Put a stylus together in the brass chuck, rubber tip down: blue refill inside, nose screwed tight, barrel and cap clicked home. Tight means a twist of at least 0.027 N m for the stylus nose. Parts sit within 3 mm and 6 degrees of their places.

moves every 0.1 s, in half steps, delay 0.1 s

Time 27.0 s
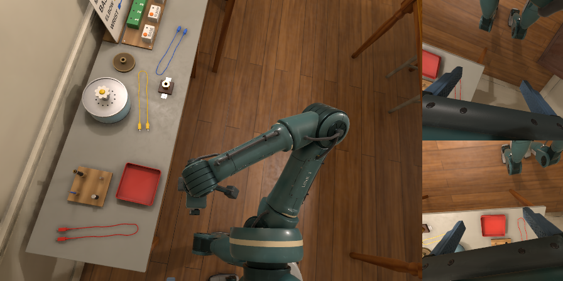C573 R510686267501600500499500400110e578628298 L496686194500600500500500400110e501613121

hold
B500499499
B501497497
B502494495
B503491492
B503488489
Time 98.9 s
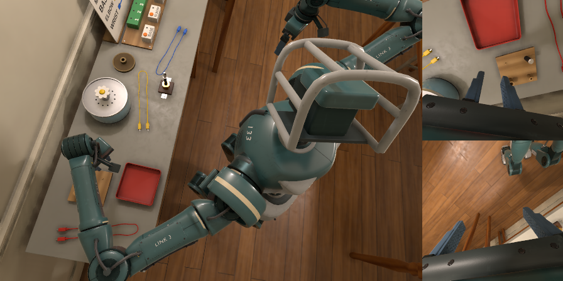C573 R590686397501600499435500424110e662628377 L433722284500600501440501420032e465667217

L455522408498482501500
L460544417498480501500
L469564435500478500500
L480576460500480500500
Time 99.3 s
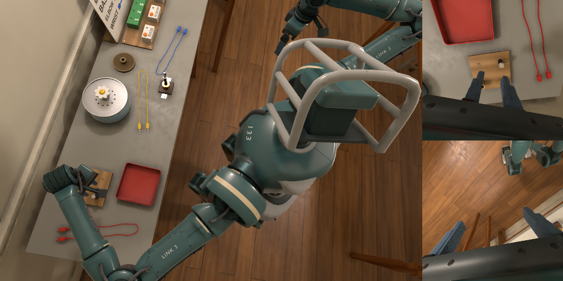C573 R590686397501600500435500424110e662628377 L425730267500600501452501412032e471670208

L491570480498486501500
L496550495498492501500
L500528500501496502500
L500516500
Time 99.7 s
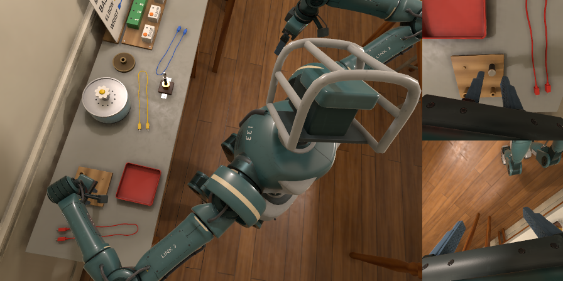C573 R590686397501600500435500424110e662628377 L423742264500600500459500409032e471671209

L500508500500498500500
hold
hold
hold
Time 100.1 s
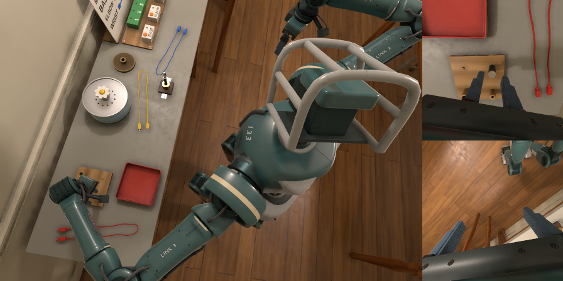C573 R590686397501600500435500424110e662628377 L423743264500600500460500409032e471671209

L500514500
L503528501
L503538501
L501540502
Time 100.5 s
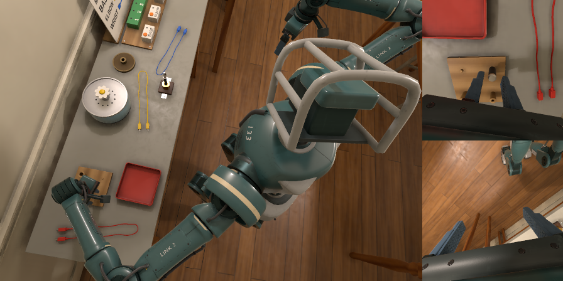C573 R590686397501600500435500424110e662628377 L424747264500600500459500409032e470672209

L500532500
L499520498e496498501
L500510500e497496503
L501504502e498496501
